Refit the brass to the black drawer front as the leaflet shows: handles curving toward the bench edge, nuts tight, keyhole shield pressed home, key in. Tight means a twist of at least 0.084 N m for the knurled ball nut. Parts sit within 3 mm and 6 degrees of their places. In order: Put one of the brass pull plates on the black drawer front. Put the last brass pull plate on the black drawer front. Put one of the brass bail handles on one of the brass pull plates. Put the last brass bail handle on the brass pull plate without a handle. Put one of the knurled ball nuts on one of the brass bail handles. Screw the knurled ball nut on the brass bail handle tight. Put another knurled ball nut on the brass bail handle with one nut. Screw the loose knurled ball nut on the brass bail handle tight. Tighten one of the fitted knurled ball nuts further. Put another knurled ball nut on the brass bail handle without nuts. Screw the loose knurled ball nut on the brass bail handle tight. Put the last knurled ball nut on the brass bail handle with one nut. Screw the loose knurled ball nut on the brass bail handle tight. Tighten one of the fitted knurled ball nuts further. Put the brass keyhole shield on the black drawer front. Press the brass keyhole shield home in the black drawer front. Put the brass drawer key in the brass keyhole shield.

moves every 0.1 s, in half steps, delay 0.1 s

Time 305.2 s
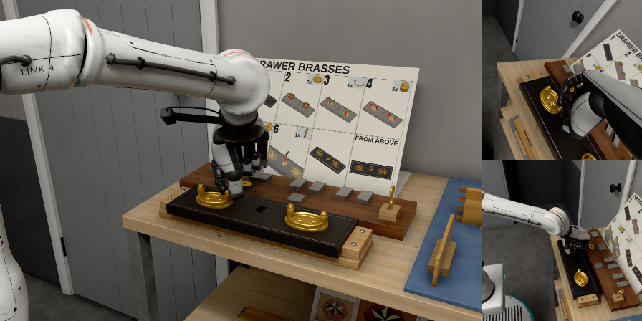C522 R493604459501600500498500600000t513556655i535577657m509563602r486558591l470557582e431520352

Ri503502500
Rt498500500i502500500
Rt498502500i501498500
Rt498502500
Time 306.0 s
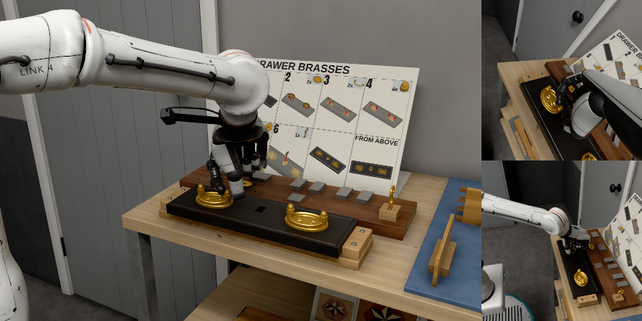C522 R493604459501600500498500600000t512558654i537575656m509563602r486558591l470557582e430520352

hold
hold
Rt504502499
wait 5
Rt504503498
Rt502501499i500498498
Rt498498500i502501499
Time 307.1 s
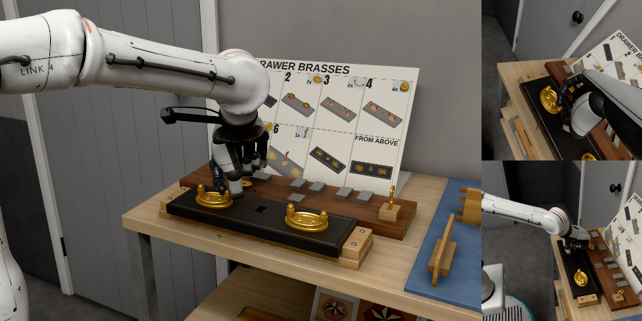C522 R493604459501600500498500600000t513557655i536576657m509563602r486558591l470557582e431520352

Rt497497500i503502499
Rt499495500i501504500
Rt504493500i496506500
Rt510493500i491506500
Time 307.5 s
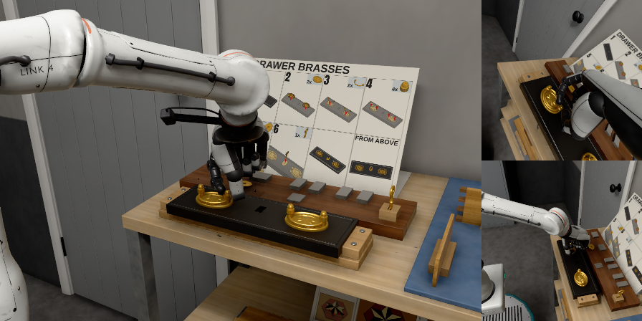C522 R493604459501600500498500600000t512552655i536580656m509563602r486558591l470557582e430520352

Rt511495500i490505500
Rt499501500i501500500
Rt502500500i498501500m500499503r500499502l500499501
Rt504499500i497502500m499499503l500498503
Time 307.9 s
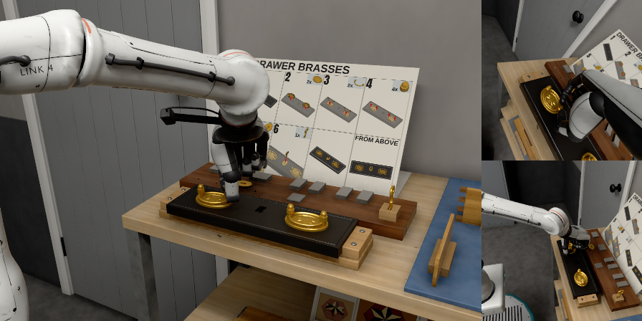C522 R493604459501600500498500600003t519549655i531584656m509563603r486558592l469557582e430520352

Rt506499500i495501500r500499502l500499502
Rt502497500i497503500l501500502
Ri499502500m500500501
Ri499502500
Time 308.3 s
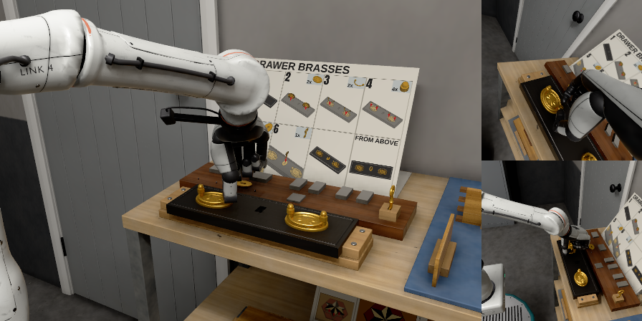C522 R493604459501600500498500600007t524546655i525587656m509562605r486557594l470556585e430520352

hold
R499504499
R499512499500498500500
R499512499
hold
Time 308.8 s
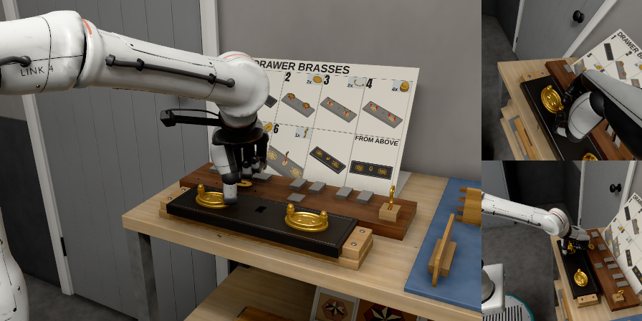C522 R493606459501600500497500600008t524546655i525588656m509562606r486557594l470556585e431520352

hold
Rt501502500i500499500
Rt500506500i500495500
Rt500506500
Rt500504500i501495500
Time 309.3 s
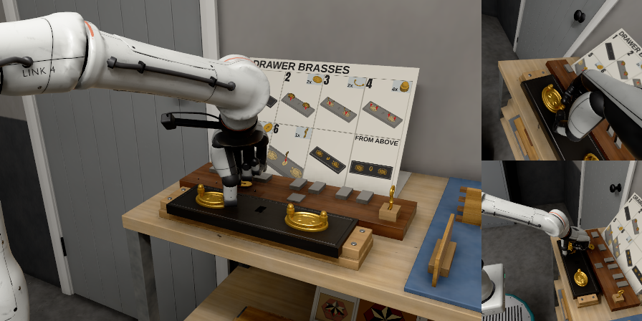C522 R493606459501600500497500600003t524549655i525585657m509562606r486557594l470556585e431520352

Rt500498500i500495500
Ri500495500
Rt500502498i500498498m500500499l500500499
Rt501506497i501495496m500500496r500501496l500500497
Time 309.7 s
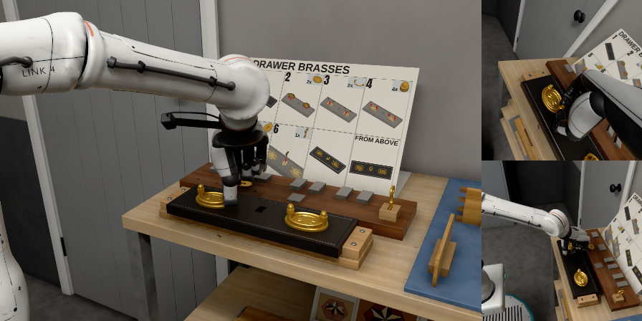C522 R493606459501600500497500600002t524548655i526581657m509562605r486557594l470556585e431520352

Rt501509496i501493495m500499495r500500496l501500496
Rm500500495r500500496l501501496
Rt501508497i501493497m500500495r500500496l501501496
Rm500500496r500500496l501501497
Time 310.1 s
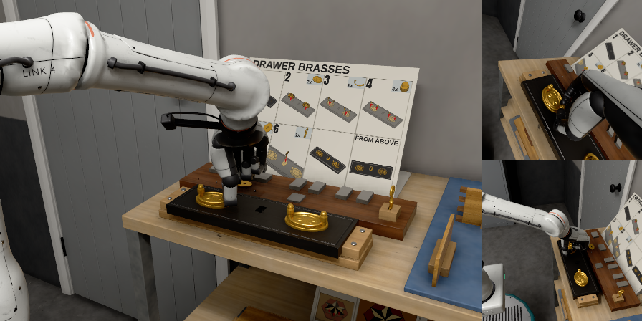C522 R493606459501600500497500600000t524550654i526581656m509562599r486557588l470557580e431520352

Rt501508497m500500496r500501496l500501497
Ri501492497m500500496r500501496l500501497
Rm500500496r500501496l500501497
Rm500500496r500501496l500501497
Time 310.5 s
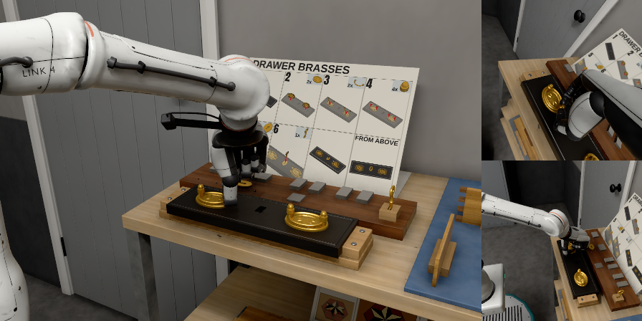C522 R493606459501600500497500600000t524550654i526580656m509562593r486558583l470558575e431520352

hold
Rm500502498r499502498l500501498
hold
hold
Rm500501499r500502499
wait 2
Rt501507497i501493497m500500501r500499501l500500501
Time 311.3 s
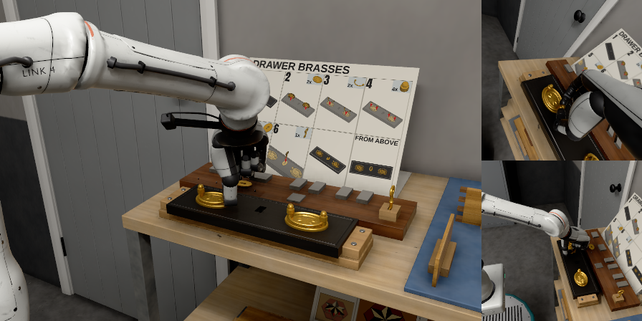C522 R493606459501600500497500600001t524550654i526580656m509564589r486561579l469559572e431520352

Rt500498500i500502500m500499503r500499503l500499502
Rt499495500i501505500m500499504r500499503l501499503
Rt495497500i504504500m500500504r500499503l501499503
Rt491500500i509500500m500500503r500499503
Rt489505500i511495500m500500503l500500502
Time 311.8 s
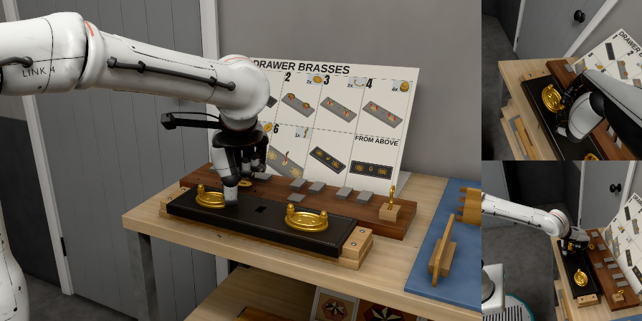C522 R493606459501600500497500600006t521547654i529585657m509563594r486560584l469558576e431520352

Rt491506500i509494500r500500502
Rt497507499i502494499m500500502l501500502
Rt504509498i496492497r500500502
Rt508510497i493489495m500500502
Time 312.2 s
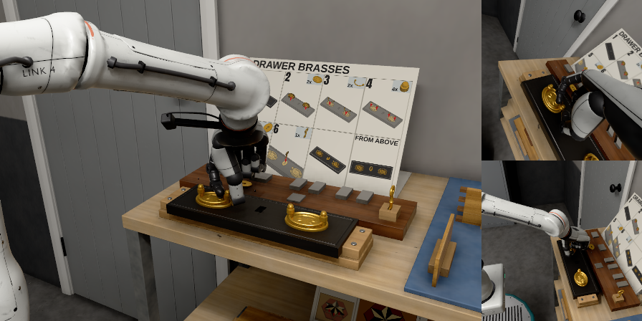C522 R493606459501600500497500600000t511554654i538577656m509563597r486559586l469558578e431520352

Rt509507499i495492497
Rt509506498l500500501
Ri496494496
Rt509506496i495493495r500500501
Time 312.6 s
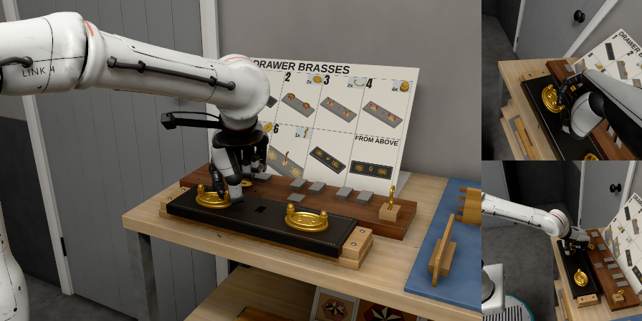C522 R493606459501600500497500600000t514555654i535576657m509563598r486559587l469558579e431520352

Rt510506496i495493495
Rt511507496i495493495m500500501
Rt510508495i496493495
Rt510509495i497492495
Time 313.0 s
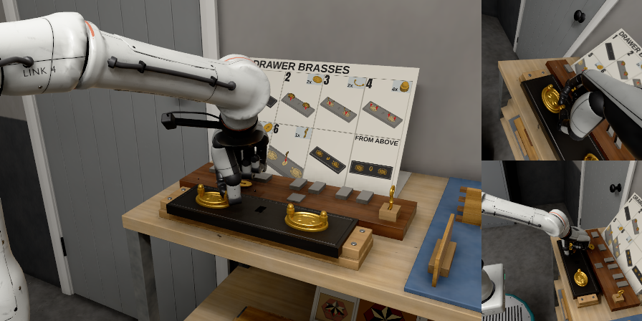C522 R493606459501600500497500600000t518552654i529579657m509563599r486559588l469558580e431520352

hold
Rt505499500i499501500
Rt503496500i499504500
Rt502495500i499505500
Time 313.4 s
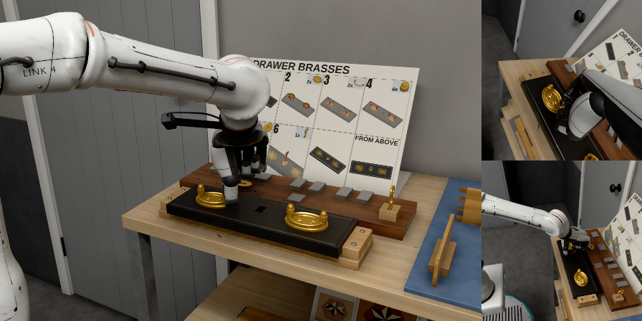C522 R493606459501600500497500600001t524550654i526581657m509563599r486559588l469558580e431520352

Rt498497500i501503500
Rt493499500i507501500
Rt488503500i511497500
Rt488506500i511494500
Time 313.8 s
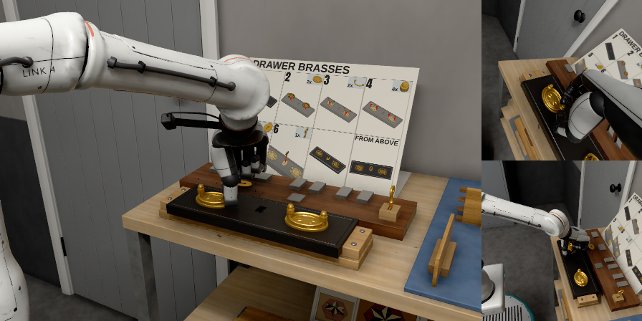C522 R493606459501600500497500600006t520546654i530584657m509563599r486559588l469558580e431520352

Rt494507499i506494499
Rt501508499i499492498
Rt507510497i494490496
Rt508510497i493490496
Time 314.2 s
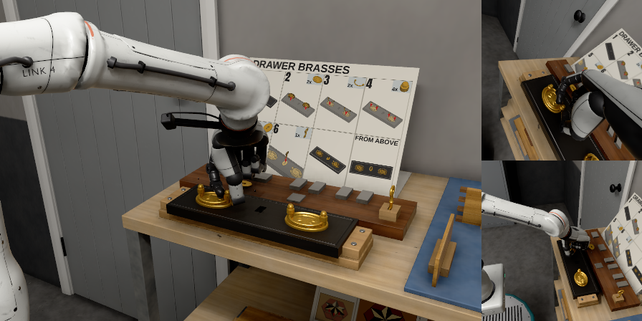C522 R493606459501600500497500600000t512555654i537576656m509563599r486559588l469558580e431520352

Rt508506498i495493497
Rt509506498i496494496
Rt510506497
Rt510506496i496494495
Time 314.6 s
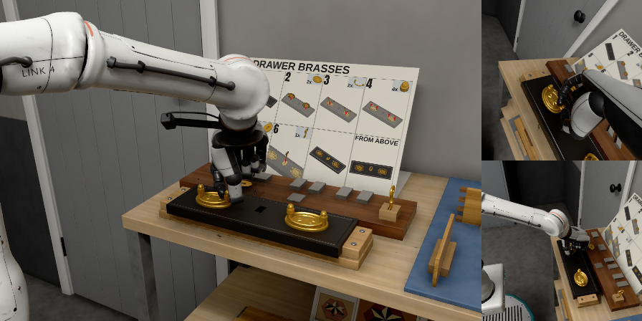C522 R493606459501600500497500600000t514555654i534576657m509563599r486559588l469558580e431520352

Rt511507496i496493495
Rt512507496i496493495
Ri497492495
Rt511508495
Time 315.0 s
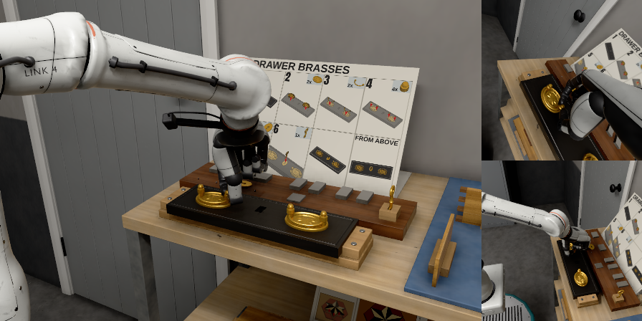C522 R494606459501600500497500600000t518553654i529579657m509563599r486559588l469558580e431520353

hold
Rt507496500i499503500
Rt506493500i499506500
Rt503494500
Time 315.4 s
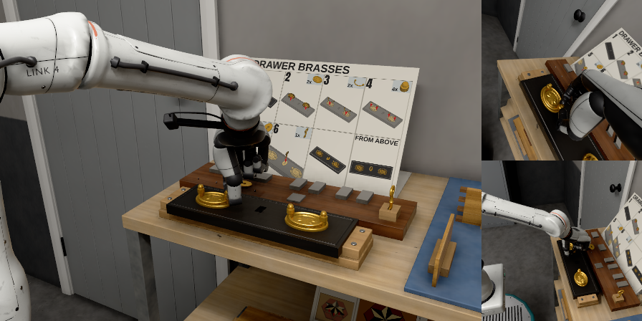C522 R493606459500600500497500600001t523550654i526581656m509563599r486559588l469558580e431520352

Rt495498500i504502500
Rt489502500i509498500
Rt488505500i512495500
Rt491506500i508494500
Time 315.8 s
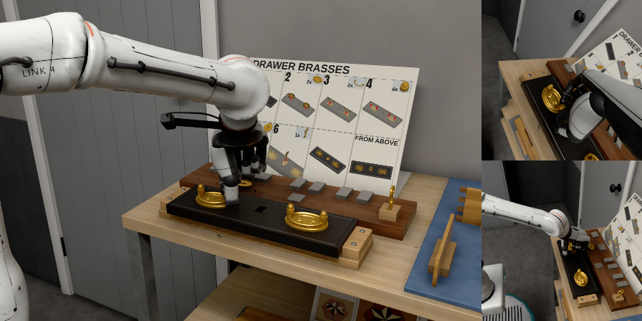C522 R493606459501600500497500600004t516547654i533583656m509563599r486559588l469558580e431520352

Rt498507499i501493499
Rt505510498i496491497
Rt509511497i494490496
Rt508506499i495493497
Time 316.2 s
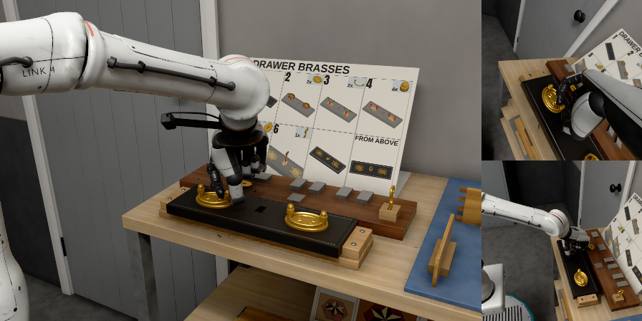C522 R493606459501600500497500600000t513556653i536575656m509563599r486559588l469558580e431520352

Rt508506498
Rt509506498i496494496
Rt509506497
Rt511506496i496494495
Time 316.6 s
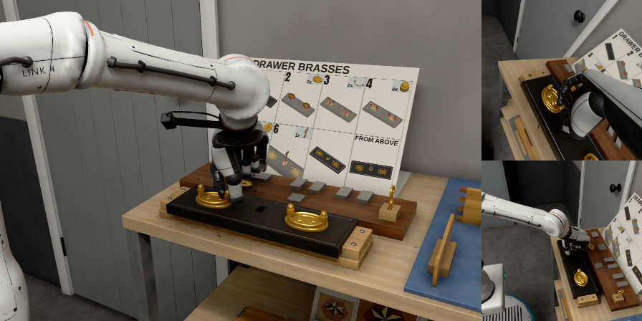C522 R493606459501600500497500600000t513556654i534576657m509563599r486559588l469558580e431520352

Rt511506496i496493495
Rt511506496i496493495
Rt511507496i497493496
hold
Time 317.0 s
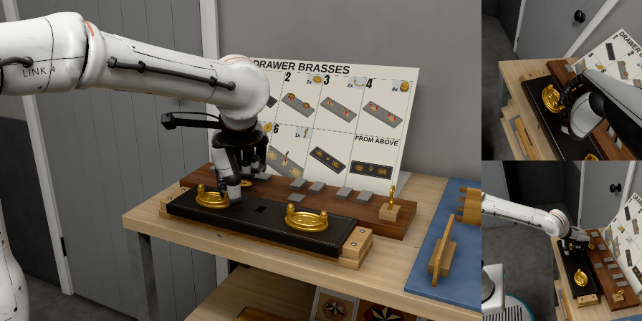C522 R493606459501600500496500600000t517552654i530578657m509563599r486559588l469558580e431520352

Rt505498500i498502500
Rt504495500i500505500
Rt502494500i500505500
Rt498497500i503503500
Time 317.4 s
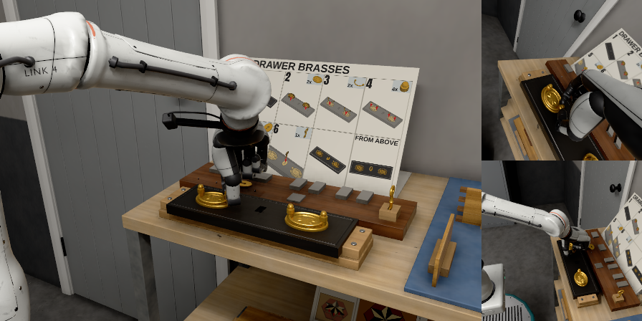C522 R493606459500600500497500600004t522548654i528583657m509563599r486559588l469558580e431520352

Rt493501500i507499500
Rt490504500i509496500
Rt491506500i508494500
Rt497506499i503494499
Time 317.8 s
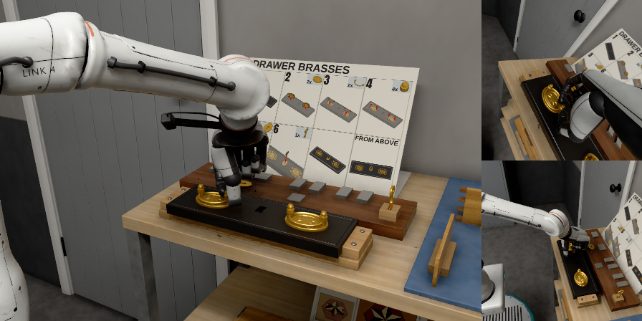C522 R493606459501600500497500600002t513549654i536582657m509563599r486559588l469558580e431520352

Rt503508498i497492497
Rt508510497i494490495
Rt509507498i495492496
Ri496493497
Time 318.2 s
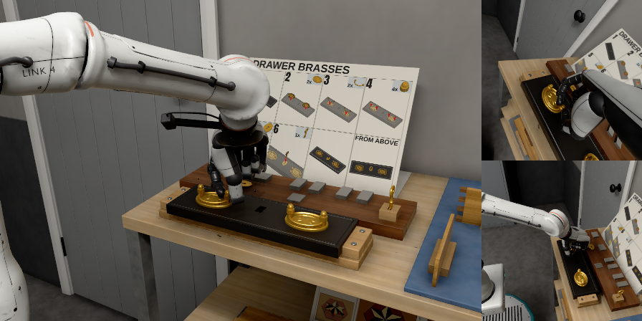C522 R493606459501600500497500600000t513555653i536575656m509563599r486559588l469558580e431520352

hold
Ri496493496
Rt508506498
Rt508506497
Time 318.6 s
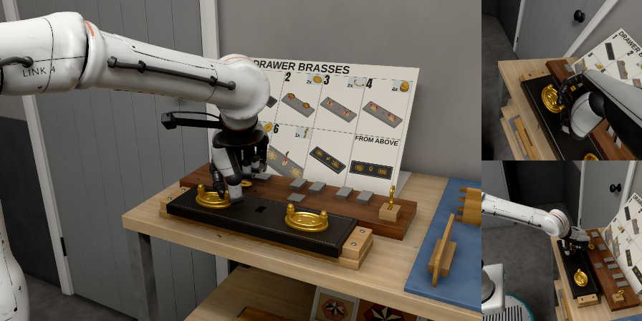C522 R493606459501600500497500600000t515555654i535576657m509563599r486559588l469558580e431520352

Ri496493496
Rt508507497
hold
Rt501499500i499501500
Rt499497500i501503500
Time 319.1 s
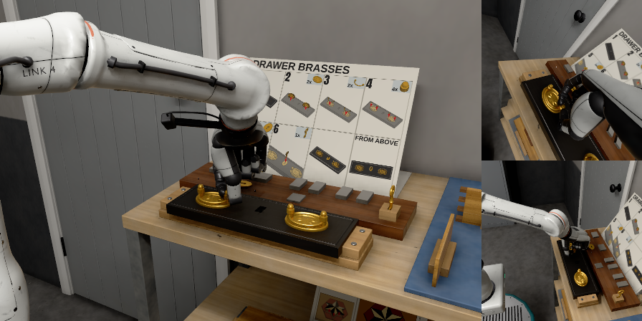C522 R493606459501600500497500600000t516553654i532578657m509563599r486559588l469558580e431520352

Rt499495499i503505499
Rt498497499i503503499
Rt497499500i503501500
Rt496502500i503498500
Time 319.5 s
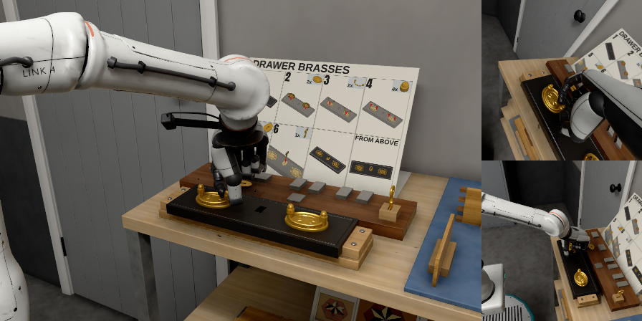C522 R493606459501600500497500600002t513549654i536582656m509563599r486559588l469558580e431520352

Rt496503500i503497500
Rt499504500i502497500
Rt503506500i498495499
Rt507509498i494491497
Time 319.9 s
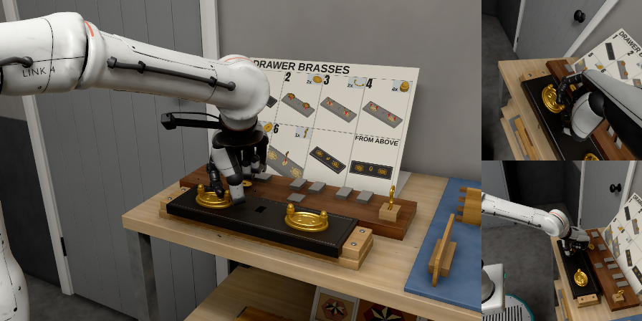C522 R493606459501600500497500600000t511554654i538577656m509563599r486559588l469558580e431520352

Rt508510497i493490496
Rt508506498i495493497
hold
Ri498493496
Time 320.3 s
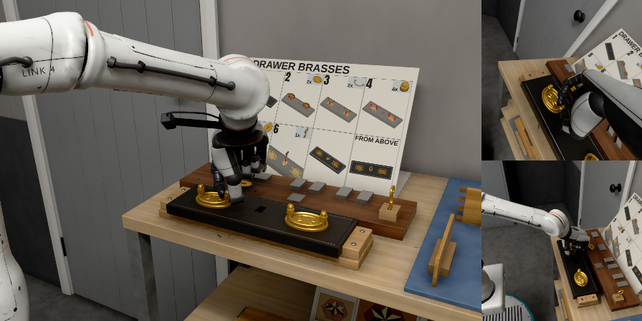C522 R493606459501600500497500600000t514555655i534576657m509563599r486559588l469558580e431520352

hold
Rt507507497
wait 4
Rt504507497
Rt500502498i500499498
Rt496497499i503503499
Rt497496500i503504500
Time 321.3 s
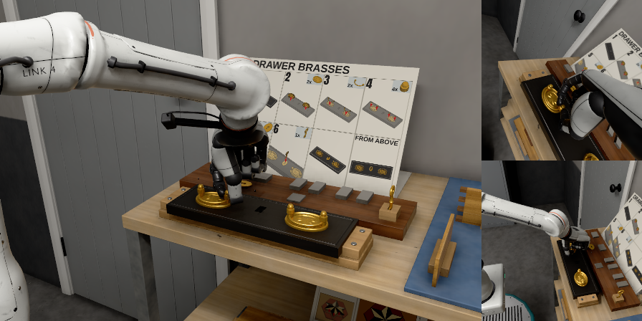C522 R493606459501600500497500600000t514555654i535577656m509563599r486559588l469558580e431520352

Rt501494500i499505500
Rt507494500i493506500
Rt510495500i490505500
Rt499500500i501500500
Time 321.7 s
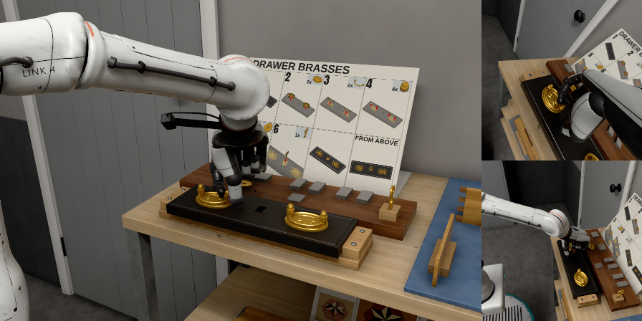C522 R493606459501600500497500600004t517548654i532584656m509563599r486559588l469558580e431520352

Rt500501500i500501500m500499502r500499501
Rt505500501i496502501m500499506r499500503l500500502
Rr499500503
Rt505498500i497503500r500500503l500500502
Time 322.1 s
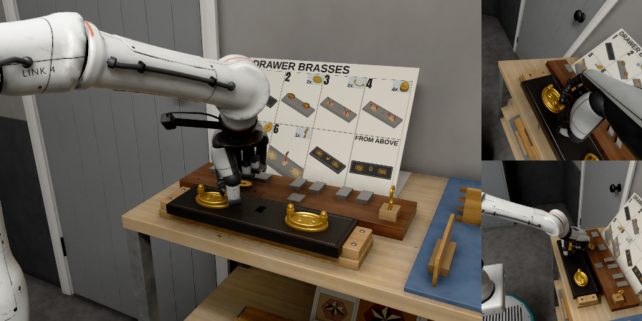C522 R493606459501600500497500600006t521547655i528586657m509562603r486559590l469558581e431520352

Ri498502500l500499502
Rr500499502
Rl501499501
Rr500499501l501499501
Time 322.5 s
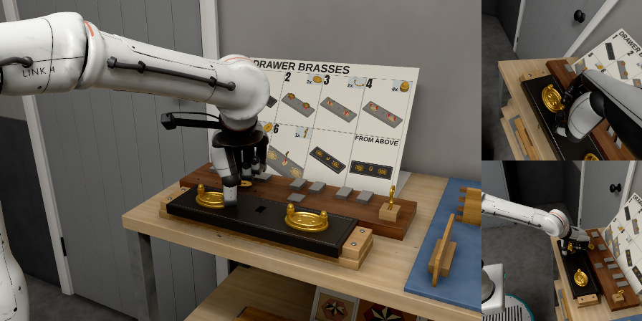C522 R493606459501600500497500600008t524545654i525588657m509562605r486558593l469556584e431520352

Rr500499501
Rl501499501
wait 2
R500480500
R497464500500502500500
R493466504500514500500
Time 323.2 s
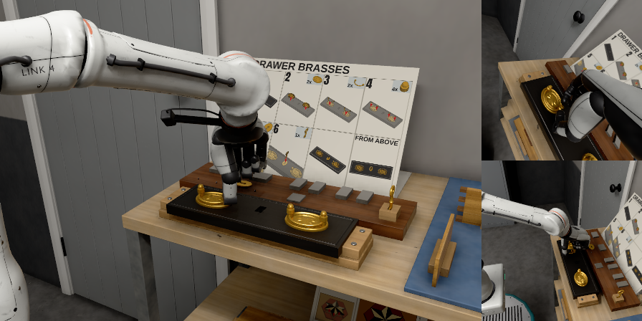C522 R493602459501600500497500600009t524545654i525588657m509562605r486557594l470556585e430520351

R488480505500526500500
R486492505500532500500
R486496505500534500500
R484498506501536499500
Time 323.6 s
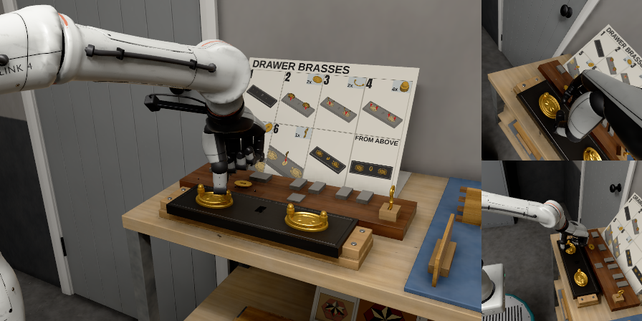C522 R490600460500600500521500598009t524545654i525588657m509562605r486557594l470556585e426520347

R484498506500534497500
R483498508500534497500
R483498508500536500500
R483500508500536500500
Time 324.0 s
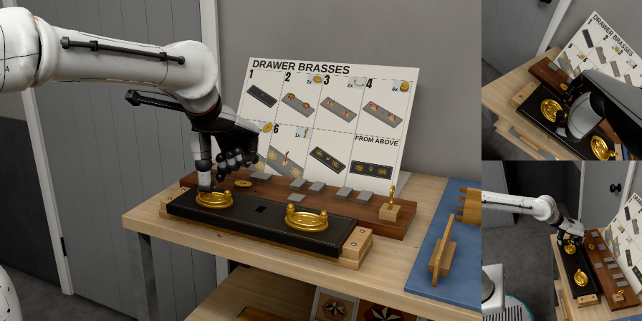C522 R486600462500600500546500589009t524545654i525588657m509562605r486557594l470556585e425520342

R486500508500536497500
R484500509500536497500
R483498508500536500500
R484500506500536500500
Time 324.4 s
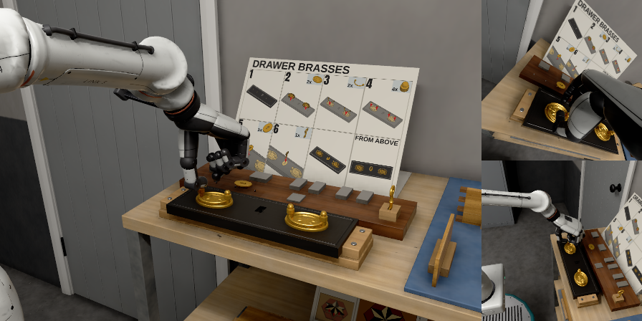C522 R483600464500600501569499573009t524545654i525588657m509562605r486557594l470556585e426520342

R487502507500534500500
R487502507499532499500
R491504505499530499500
R493510504499520501500
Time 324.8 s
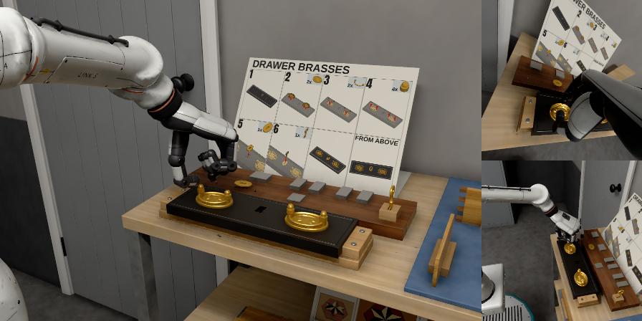C522 R480600466501600501585498553009t524545654i525588657m509562605r486557594l470556585e428520345

R491520502499510501500
R493526501
R497526500
R501518499
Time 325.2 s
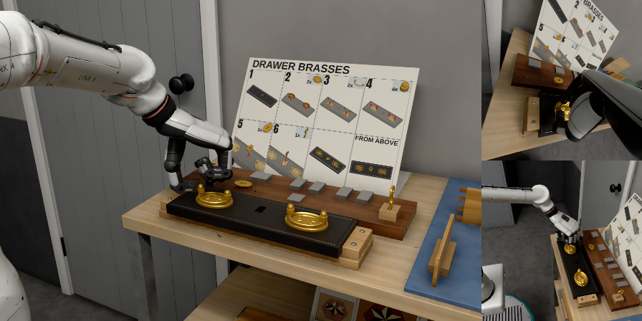C522 R479605466501600501587499549009t524545654i525588657m509562605r486557594l470556585e428520347

hold
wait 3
Rt500503500i500497499
Rt500505500i500494499
Ri500495500
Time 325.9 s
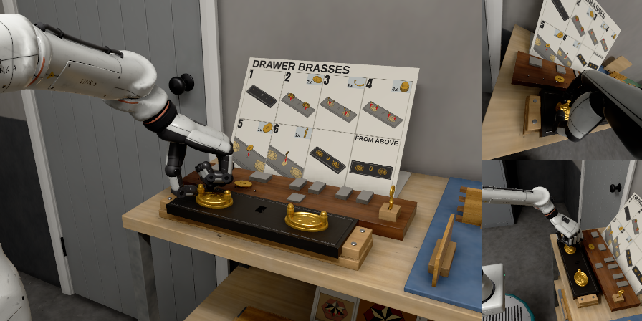C522 R479606466501600501587499549006t524547654i525587657m509562605r486557594l470556585e428520348

Rt500499500i501495500
Rt500498500i501495500
Rt500498500i501495500
Rt500501500i500499499
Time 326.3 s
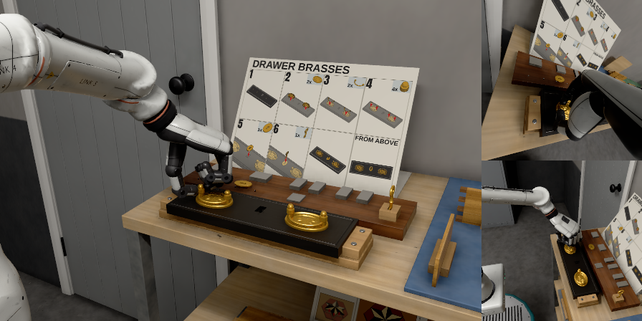C522 R479606466501600501587499550003t524547654i526580657m509562605r486557594l470556585e428520348

Rt500505498i500497497m500500498r500500497l500500498
Rm500499495r500500496l501500496
Ri500497499r500500496
Rt501504499i501496499m500500495r500500496l501501496
Rm500500496r500500496l501501496
